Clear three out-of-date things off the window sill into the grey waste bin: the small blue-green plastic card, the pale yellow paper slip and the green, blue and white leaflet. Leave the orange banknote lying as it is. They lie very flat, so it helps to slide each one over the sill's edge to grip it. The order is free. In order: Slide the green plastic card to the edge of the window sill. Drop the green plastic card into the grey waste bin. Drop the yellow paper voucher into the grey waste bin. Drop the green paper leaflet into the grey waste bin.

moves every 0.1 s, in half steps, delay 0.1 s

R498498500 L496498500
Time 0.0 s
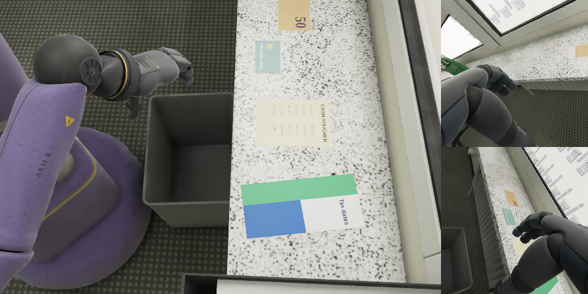C565 R470629335499600501574500567083t517489604i526592607m507592607e425596250 L451602433500600500426500433083t517511604i526408607m507408607e371576458

R501504510501506496500
R505512528503514490500
R511520543504520485500
R517526552506524483500 L498496500
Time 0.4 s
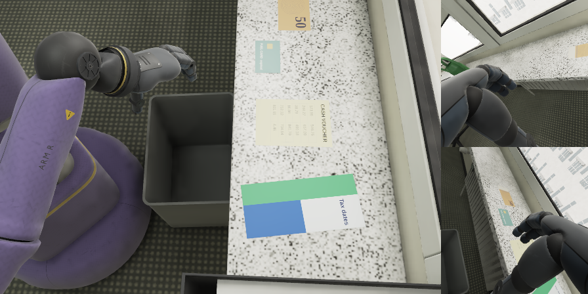C565 R471632339504600502578495562083t517489604i526592607m507592607e425599253 L451602433500600500426500433083t517511604i526408607m507408607e371576458

R517530558508526481500
R518532560508528481500
R518530562506528481500
R520530562505526479500
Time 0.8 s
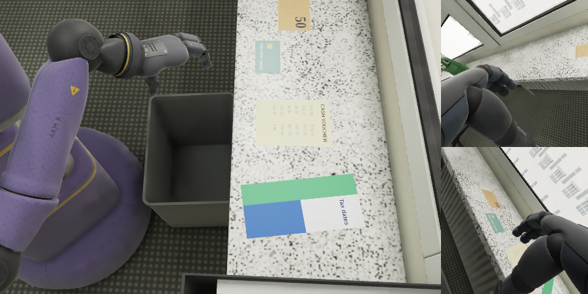C565 R476639353518598505588482545083t517489604i526592607m507592607e422615268 L451602433500600500426500433083t517511604i526408607m507408607e371576458

R522530560507526479500
R522530560508528481500
R524530562506528481500
R524530562505526479500
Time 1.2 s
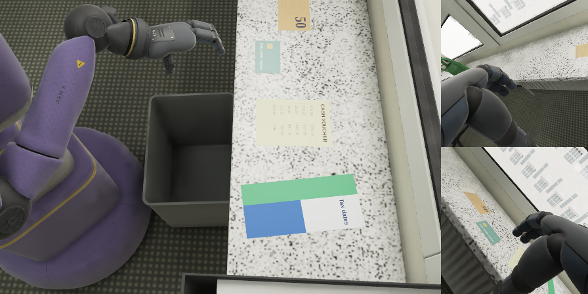C565 R481646367533594504591467525083t517489604i526592607m507592607e416626288 L451602433500600500426500433083t517511604i526408607m507408607e371576458

R524530562507526479500e500514585
R526530561507528479500e528504577 L498498498
R525526557506526481500e541496571
R522522550504522485500e538492564
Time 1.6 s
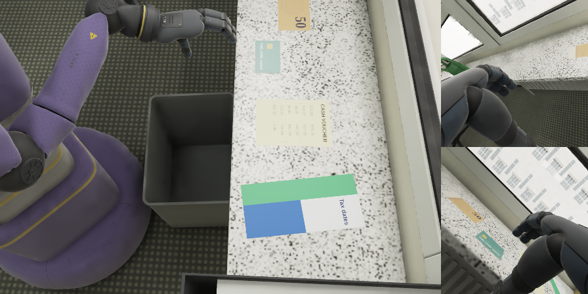C565 R487653381548588500588452504083t517489604i526592607m507592607e416630306 L451602433500600500426500433083t517511604i526408607m507408607e371576458

R514514533503514490500e526494545
hold
hold
hold
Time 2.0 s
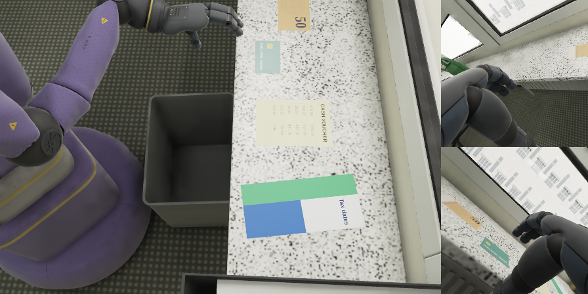C565 R490656387553585497585447496083t517489604i526592607m507592607e421629316 L451602433500600500426500433083t517511604i526408607m507408607e371576458

hold
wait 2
R498494498
hold
hold
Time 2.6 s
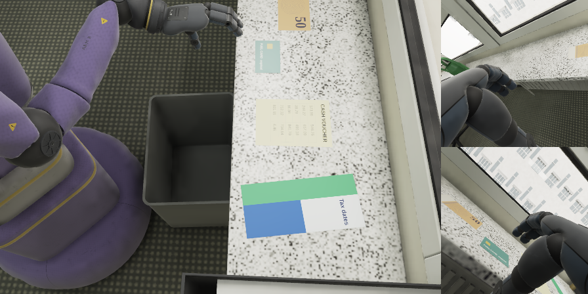C565 R490655386553585497585447497083t517489604i526592607m507592607e421629316 L451602433500600500426500433083t517511604i526408607m507408607e371576458

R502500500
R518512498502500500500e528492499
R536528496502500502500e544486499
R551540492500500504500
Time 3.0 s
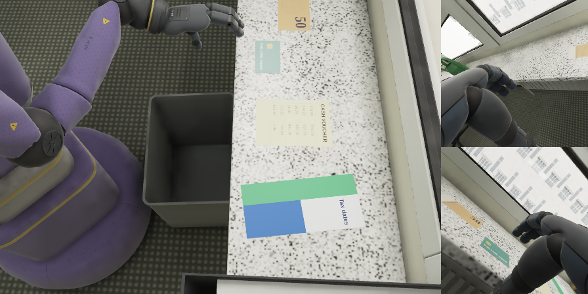C565 R492657386553585498585447496083t517489604i526592607m507592607e424628315 L451602433500600500426500433083t517511604i526408607m507408607e371576458

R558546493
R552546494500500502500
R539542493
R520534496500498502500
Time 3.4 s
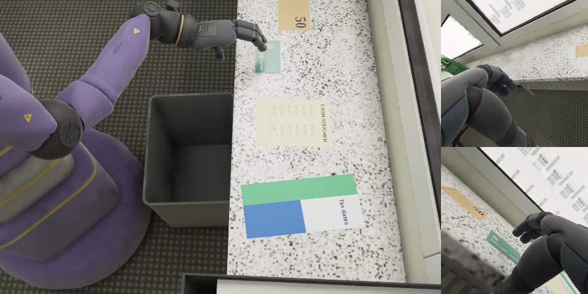C565 R504667385551586498586449496083t517489604i526592607m507592607e431625318 L451602433500600500426500433083t517511604i526408607m507408607e371576458

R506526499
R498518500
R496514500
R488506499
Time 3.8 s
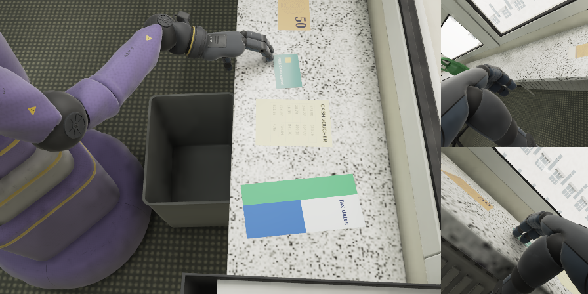C565 R507674385550587498586450497083t517489604i526592607m507592607e432624320 L451602433500600500426500433083t517511604i526408607m507408607e371576458

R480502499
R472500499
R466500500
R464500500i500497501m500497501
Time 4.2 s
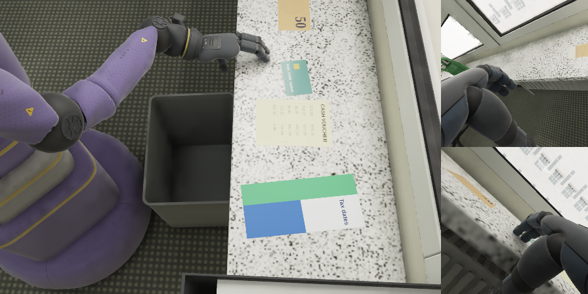C565 R503675385550586498586450497083t517489604i526594606m507594606e430625320 L451602433500600500426500433083t517511604i526408607m507408607e371576458

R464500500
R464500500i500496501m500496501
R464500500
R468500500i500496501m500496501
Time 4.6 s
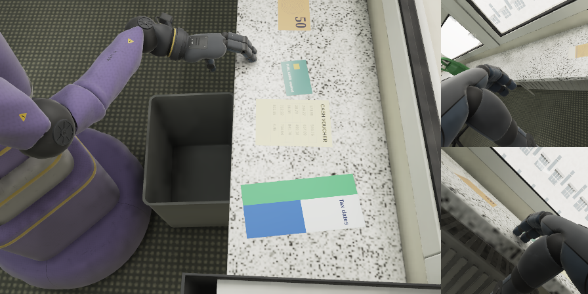C565 R496675385551586498586449497083t517489604i526594606m507594606e426627318 L451602433500600500426500433083t517511604i526408607m507408607e371576458

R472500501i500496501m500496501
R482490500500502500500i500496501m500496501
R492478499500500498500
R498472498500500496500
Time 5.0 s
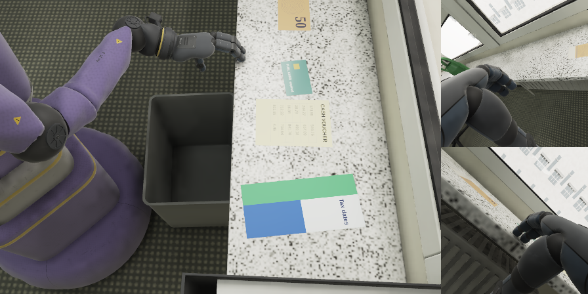C565 R491674385551586498586449496083t517489604i526592607m507592607e423628317 L451602433500600500426500433083t517511604i526408607m507408607e371576458

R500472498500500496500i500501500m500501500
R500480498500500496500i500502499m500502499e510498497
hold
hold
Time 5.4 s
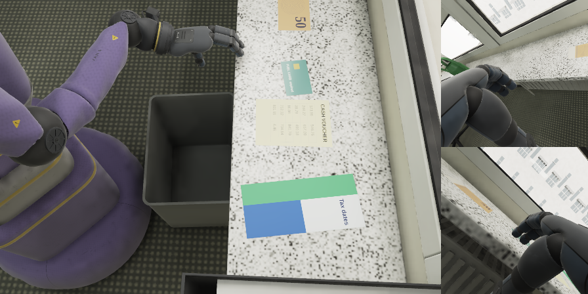C565 R491670385553585498585447497083t517489604i526590607m507590607e424628316 L451602433500600500426500433083t517511604i526408607m507408607e371576458

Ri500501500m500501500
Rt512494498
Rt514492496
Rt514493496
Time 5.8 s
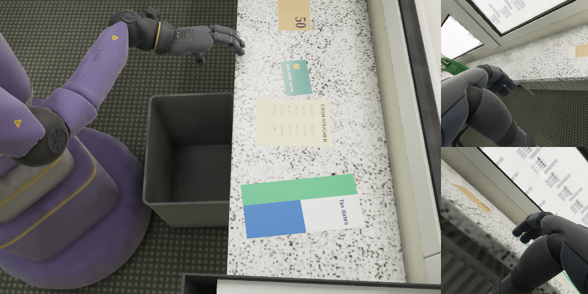C565 R491669385553585498585447497083t522487604i526592606m507592606e424628316 L451602433500600500426500433083t517511604i526408607m507408607e371576458

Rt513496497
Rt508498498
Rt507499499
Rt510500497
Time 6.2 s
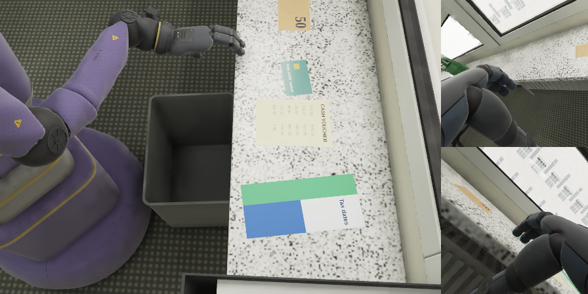C565 R491669385553585498585447497083t537481600i526592606m507592606e424628316 L451602433500600500426500433083t517511604i526408607m507408607e371576458

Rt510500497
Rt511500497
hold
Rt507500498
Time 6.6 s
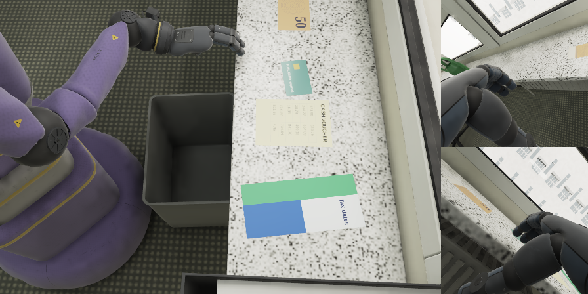C565 R491669385553585498585447497083t548481597i526592606m507592606e424628316 L451602433500600500426500433083t517511604i526408607m507408607e371576458

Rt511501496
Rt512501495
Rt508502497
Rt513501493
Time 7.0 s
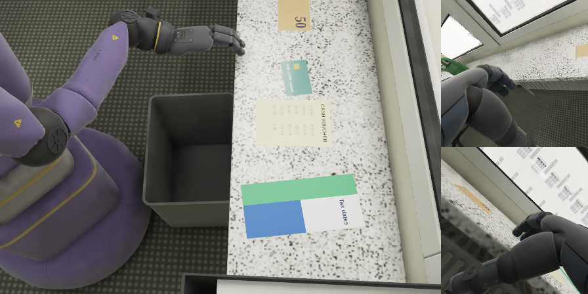C565 R491669385553585498585447497083t560483593i526592606m507592606e424628316 L451602433500600500426500433083t517511604i526408607m507408607e371576458

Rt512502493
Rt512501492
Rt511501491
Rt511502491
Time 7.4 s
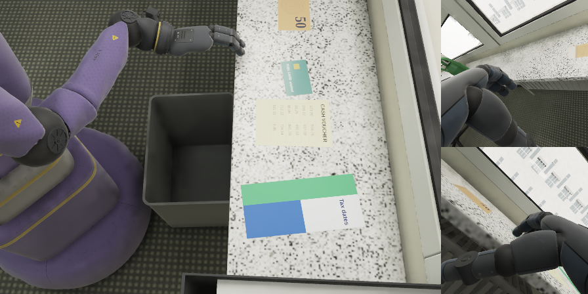C565 R491669385553585498585447497083t573485585i526592606m507592606e424628316 L451602433500600500426500433083t517511604i526408607m507408607e371576458

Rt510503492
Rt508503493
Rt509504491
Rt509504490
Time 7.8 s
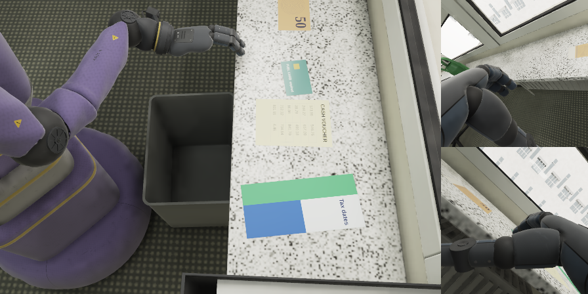C565 R491669385553585498585447497083t585488576i526592606m507592606e424628316 L451602433500600500426500433083t517511604i526408607m507408607e371576458

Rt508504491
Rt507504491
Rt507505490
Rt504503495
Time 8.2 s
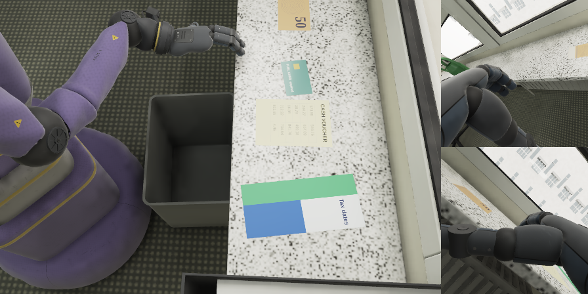C565 R491669385553585498585447497083t595493564i526592606m507592606e424628316 L451602433500600500426500433083t517511604i526408607m507408607e371576458

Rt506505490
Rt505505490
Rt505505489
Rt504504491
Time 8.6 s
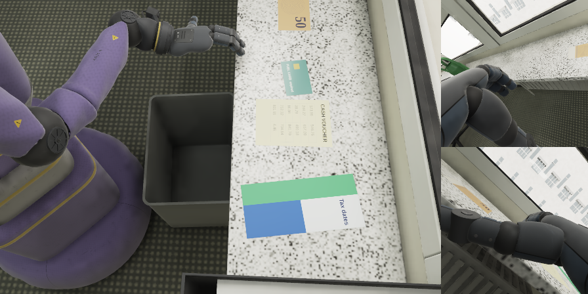C565 R491669385553585498585447497078t601498553i526592606m507592606e424628316 L451602433500600500426500433083t517511604i526408607m507408607e371576458

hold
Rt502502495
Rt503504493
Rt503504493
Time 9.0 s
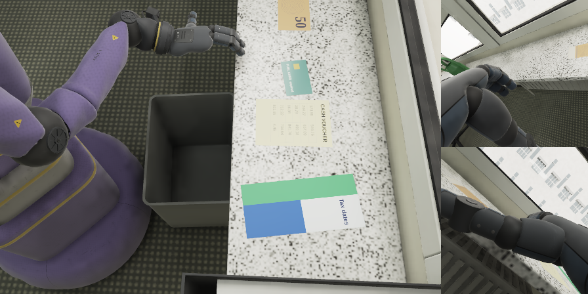C565 R491669385553585498585447497075t605502545i526592606m507592606e424628316 L451602433500600500426500433083t517511604i526408607m507408607e371576458

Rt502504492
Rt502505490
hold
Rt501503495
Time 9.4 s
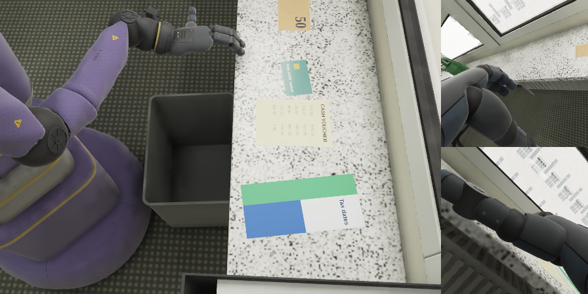C565 R491669385553585498585447497069t608507535i526592606m507592606e424628316 L451602433500600500426500433083t517511604i526408607m507408607e371576458

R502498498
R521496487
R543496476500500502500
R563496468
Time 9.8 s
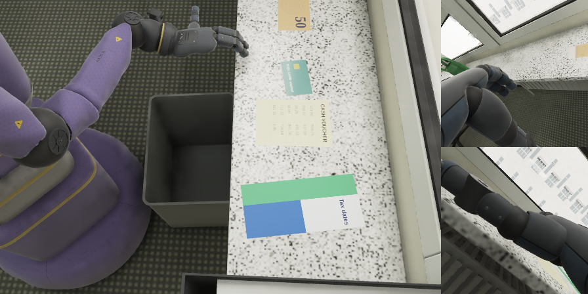C565 R494669384553585498585447497067t608509531i526592606m507592606e425628315 L451602433500600500426500433083t517511604i526408607m507408607e371576458

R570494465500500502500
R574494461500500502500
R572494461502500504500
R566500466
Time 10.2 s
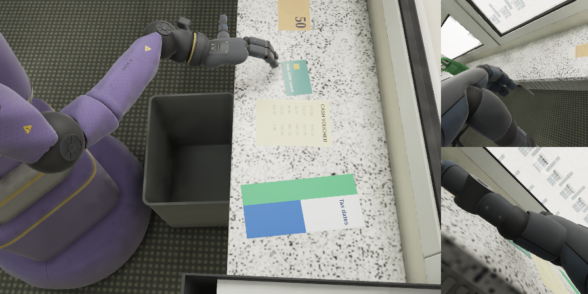C565 R510669376551586498586449497068t608509531i526592606m507592606e432625312 L451602433500600500426500433083t517511604i526408607m507408607e371576458

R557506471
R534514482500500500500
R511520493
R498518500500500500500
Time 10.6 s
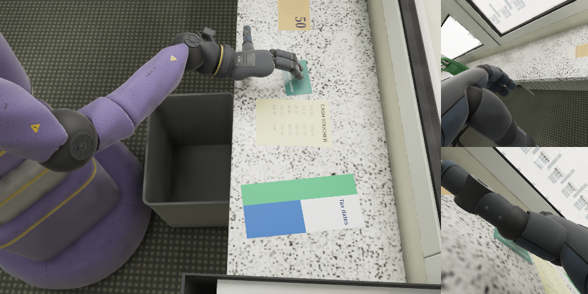C565 R521673371550587498586450497067t608509531i526592606m507592606e438623311 L451602433500600500426500433083t517511604i526408607m507408607e371576458

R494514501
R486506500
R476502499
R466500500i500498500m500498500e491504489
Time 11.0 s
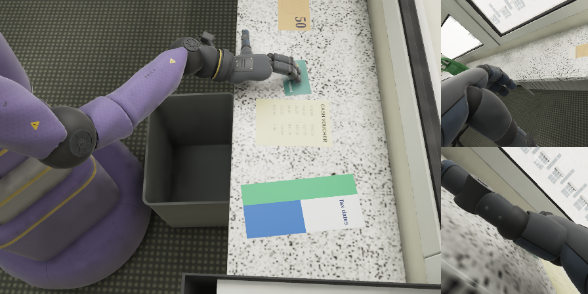C565 R519675371550586498586450496069t608509531i526593606m507593606e437623313 L451602433500600500426500433083t517511604i526408607m507408607e371576458

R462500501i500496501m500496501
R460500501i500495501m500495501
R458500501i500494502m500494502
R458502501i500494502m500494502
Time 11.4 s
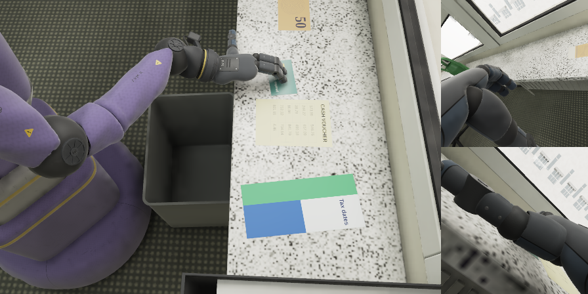C565 R512675371550586499586450496068t608509531i526592606m507592606e434624310 L451602433500600500426500433083t517511604i526408607m507408607e371576458

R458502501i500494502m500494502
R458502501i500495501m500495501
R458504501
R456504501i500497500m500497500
